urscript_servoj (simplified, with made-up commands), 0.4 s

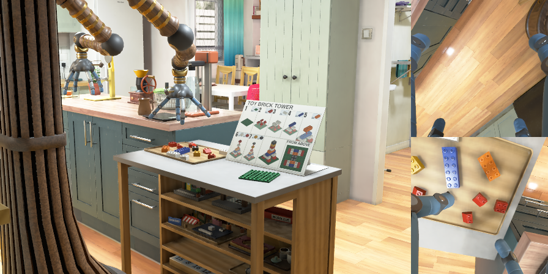R joints 9 52 -87 65 54 -78 -3, 674 67 153, -1 0 -100, 46 89 -1, 100, tips 0 -66 179, 146 0 158, 0 53 179, -146 0 158. L joints -4 47 86 98 -48 -98 1, 454 675 267, 0 0 -100, 0 -100 0, 195, tips 0 110 179, 110 0 179, 0 -110 179, -110 0 179. Torso joints 647. Base. Camera -771 -1884 529, 62 76 -19, 77 -64 0
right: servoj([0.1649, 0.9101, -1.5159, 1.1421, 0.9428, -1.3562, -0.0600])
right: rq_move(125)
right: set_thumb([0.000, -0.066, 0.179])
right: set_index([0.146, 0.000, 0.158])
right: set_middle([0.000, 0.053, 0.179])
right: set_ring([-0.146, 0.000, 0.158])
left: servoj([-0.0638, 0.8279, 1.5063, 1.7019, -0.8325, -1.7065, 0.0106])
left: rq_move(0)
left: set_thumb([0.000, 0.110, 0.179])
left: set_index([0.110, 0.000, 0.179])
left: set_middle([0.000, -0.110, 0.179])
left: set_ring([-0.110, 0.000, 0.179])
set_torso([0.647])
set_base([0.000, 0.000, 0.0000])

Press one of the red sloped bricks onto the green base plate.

right: servoj([0.1597, 0.8994, -1.5221, 1.1221, 0.9313, -1.3317, -0.0860])
right: rq_move(174)
right: set_thumb([0.000, -0.046, 0.179])
right: set_index([0.146, 0.000, 0.157])
right: set_middle([0.000, 0.032, 0.179])
right: set_ring([-0.146, 0.000, 0.157])
set_base([0.000, 0.000, -0.0004])
